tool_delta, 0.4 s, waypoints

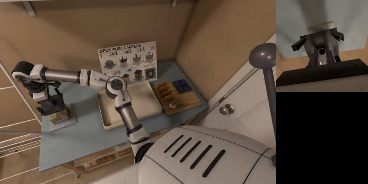R -414 626 371, 1 100 0, 42 -1 -91, 23. Base. Camera 789, 7 80 60, 100 -9 0

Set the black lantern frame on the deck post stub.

R495498535500500500477 B500500500
